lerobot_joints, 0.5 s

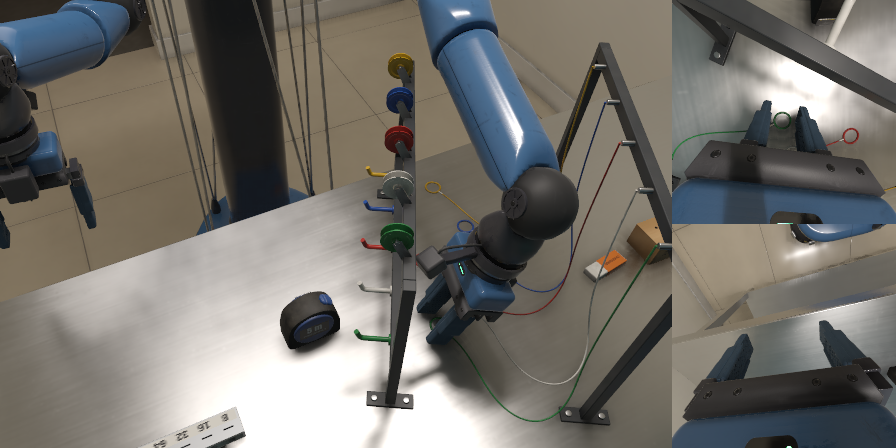R joints 27 -8 122 0 -109 -27, 355 -358 95, 8 -5 -100, 0 100 -5, 94. L joints -6 40 37 22 -80 81, 622 76 16, -7 -37 -93, -98 19 0, 35. Torso joints 773. Base. Camera 937 -180 659, -61 23 -76, 36 93 0
{"right_j1.pos": 27.1, "right_j2.pos": -8.3, "right_j3.pos": 122.2, "right_j4.pos": -0.3, "right_j5.pos": -108.7, "right_j6.pos": -27.3, "right_grip.pos": 100, "left_j1.pos": -5.9, "left_j2.pos": 39.7, "left_j3.pos": 37.3, "left_j4.pos": 22.3, "left_j5.pos": -79.8, "left_j6.pos": 80.5, "left_grip.pos": 38, "t1.pos": 772.5, "forward.pos": 0.0, "left.pos": 0.0, "turn_left.pos": 0.0}

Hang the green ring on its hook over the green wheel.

{"right_j1.pos": 27.1, "right_j2.pos": -8.3, "right_j3.pos": 122.2, "right_j4.pos": -0.3, "right_j5.pos": -108.7, "right_j6.pos": -27.3, "right_grip.pos": 100, "left_j1.pos": -5.9, "left_j2.pos": 39.9, "left_j3.pos": 36.7, "left_j4.pos": 22.3, "left_j5.pos": -79.4, "left_j6.pos": 80.4, "left_grip.pos": 16, "t1.pos": 772.4, "forward.pos": 0.0, "left.pos": 0.0, "turn_left.pos": 0.0}
